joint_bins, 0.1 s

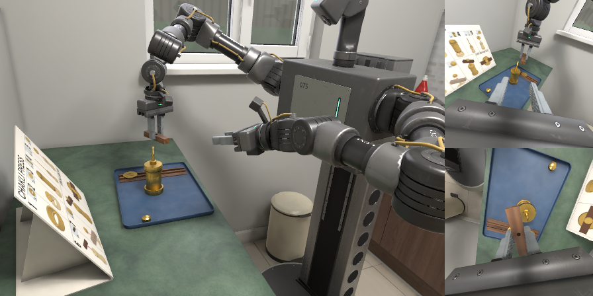R joints 127 35 -129 103 -67 25 -136, 528 -308 206, 0 1 -100, 94 33 0, 23. L joints 88 38 -90 137 -20 -29 -82, 444 -24 280, 35 -89 -30, -93 -36 0, 44. Torso joints 669. Camera 867 647 577, -49 -78 -38, -86 51 5

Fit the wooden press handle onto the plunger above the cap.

128 128 128 128 128 128 128 32 128 128 128 128 128 128 128 101 128
